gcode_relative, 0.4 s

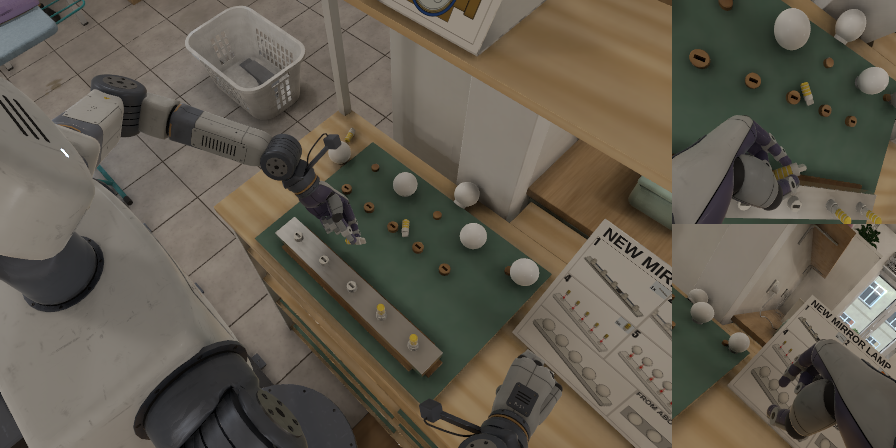R 442 -340 135, 46 10 -88, 86 19 47, 13, tips 15 27 124, 15 67 126, 6 44 74, -10 40 66, -21 39 59. L 438 67 91, -24 -90 -37, -56 -18 81, 3, tips 16 -34 124, 16 -60 125, 7 -44 66, -10 -42 59, -21 -40 53. Base. Camera 135 -373 1022, 27 45 -85, 74 -67 -12

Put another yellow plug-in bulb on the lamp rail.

T1 G91 G1 X0.0 Y0.0 Z0.0 A0.0 B0.0 C0.0 S13.3
T2 G91 G1 X-11.2 Y16.9 Z3.8 A-2.1 B18.1 C14.1 S0.0
